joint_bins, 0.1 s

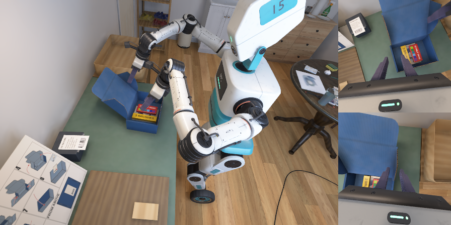R joints 111 21 -105 80 92 -76 62, 608 -104 169, 37 -2 -93, -5 -100 0, 36. L joints 105 40 -83 114 85 -89 64, 487 123 211, 42 -8 -90, -19 -98 0, 46. Torso joints 344. Base. Camera 397 710 826, -3 -67 -74, -99 -8 11

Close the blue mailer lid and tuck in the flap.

127 128 128 127 128 128 128 72 128 128 128 128 128 128 128 92 128 128 128 128
